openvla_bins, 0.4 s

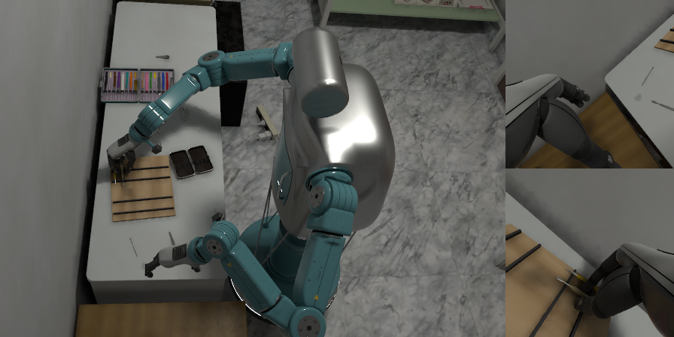R -406 5 1639, -9 69 72, -97 10 -21, 4, tips 15 33 125, 16 60 125, 6 44 74. L -201 258 1340, -13 56 82, 99 0 15, 96, tips 15 12 123, 21 -106 124, 4 -106 125. Base. Camera 1598, 13 -56 -82

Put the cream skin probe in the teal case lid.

131 130 128 128 128 128 11 128 128 128 128 128 128 128 128 128 128 128 128 128 128 128 255 128 128 128 128 128 128 128 128 128 128 128 128
